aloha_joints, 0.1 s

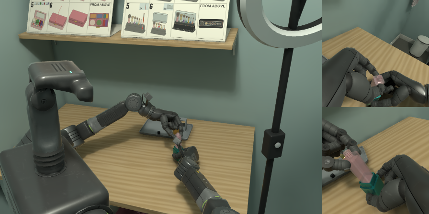R joints 73 10 -90 80 16 -27 129, 559 197 829, 0 86 -50, 100 0 0, 16, tips 15 26 124, 15 69 125, 7 45 63, -10 43 55, -22 42 51. L joints 45 47 -23 98 79 -62 37, 560 203 918, -4 -73 -68, -100 4 1, 8, tips 16 -31 124, 16 -61 125, 7 -45 63, -10 -43 56, -22 -42 51. Torso joints 219. Base. Camera -54 -581 1616, 49 72 -49, 81 -59 -5
[0.783, 0.815, -0.400, 1.713, 1.385, -1.085, 0.653, 0.08, 0.016, -0.031, 0.124, 0.016, -0.061, 0.125, 0.007, -0.045, 0.063, -0.010, -0.043, 0.056, -0.022, -0.042, 0.051, 1.277, 0.168, -1.573, 1.397, 0.280, -0.477, 2.252, 0.17, 0.015, 0.026, 0.124, 0.015, 0.069, 0.125, 0.007, 0.045, 0.063, -0.010, 0.043, 0.055, -0.022, 0.042, 0.051, 0.219, 0.000, 0.000, 0.000]

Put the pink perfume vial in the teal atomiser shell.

[0.734, 0.806, -0.403, 1.698, 1.378, -1.046, 0.615, 0.00, 0.017, -0.044, 0.120, 0.017, -0.050, 0.121, 0.007, -0.045, 0.062, -0.011, -0.044, 0.055, -0.022, -0.042, 0.050, 1.276, 0.167, -1.573, 1.396, 0.281, -0.476, 2.252, 0.01, 0.016, 0.046, 0.118, 0.018, 0.048, 0.119, 0.007, 0.044, 0.063, -0.010, 0.043, 0.055, -0.022, 0.041, 0.051, 0.219, 0.000, 0.000, 0.000]
